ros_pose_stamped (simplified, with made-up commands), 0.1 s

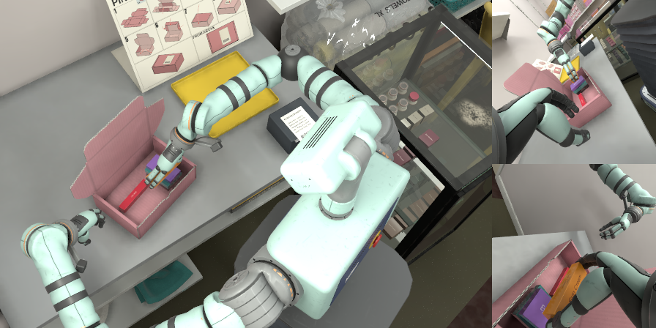R 456 35 970, 25 -1 -97, 3 100 0, 81, tips 12 -16 100, 18 94 101, 3 93 105. L 463 282 1011, 2 -9 -100, -18 98 -9, 34, tips 13 -16 104, 18 -63 105, 4 -63 105. Base. Camera -76 549 2340, 24 -42 -87, -80 -60 7
right_pose: {position: {x: 0.4556, y: 0.0350, z: 0.9700}, orientation: {x: 0.017, y: 0.992, z: -0.002, w: 0.128}}
right_gripper: {position: 0.0806}
right_thumb: {thumb_x: 0.0122, thumb_y: -0.0156, thumb_z: 0.1004}
right_index: {index_x: 0.0183, index_y: 0.0938, index_z: 0.1011}
right_middle: {middle_x: 0.0033, middle_y: 0.0925, middle_z: 0.1047}
left_pose: {position: {x: 0.4626, y: 0.2820, z: 1.0113}, orientation: {x: -0.089, y: 0.995, z: -0.044, w: 0.005}}
left_gripper: {position: 0.0340}
left_thumb: {thumb_x: 0.0125, thumb_y: -0.0162, thumb_z: 0.1044}
left_index: {index_x: 0.0176, index_y: -0.0629, index_z: 0.1053}
left_middle: {middle_x: 0.0035, middle_y: -0.0626, middle_z: 0.1052}
base: {forward: 0.0000, left: 0.0000, turn_left: 0.000}

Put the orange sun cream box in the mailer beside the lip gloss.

right_pose: {position: {x: 0.4565, y: 0.0878, z: 0.9584}, orientation: {x: 0.004, y: 0.991, z: 0.002, w: 0.130}}
right_thumb: {thumb_x: 0.0111, thumb_y: -0.0027, thumb_z: 0.1035}
right_index: {index_x: 0.0174, index_y: 0.0812, index_z: 0.1050}
right_middle: {middle_x: 0.0037, middle_y: 0.0812, middle_z: 0.1056}
left_pose: {position: {x: 0.4623, y: 0.2823, z: 1.0114}, orientation: {x: -0.089, y: 0.995, z: -0.044, w: 0.005}}
left_gripper: {position: 0.0341}
left_thumb: {thumb_x: 0.0126, thumb_y: -0.0163, thumb_z: 0.1044}
left_index: {index_x: 0.0172, index_y: -0.0634, index_z: 0.1053}
left_middle: {middle_x: 0.0030, middle_y: -0.0625, middle_z: 0.1056}
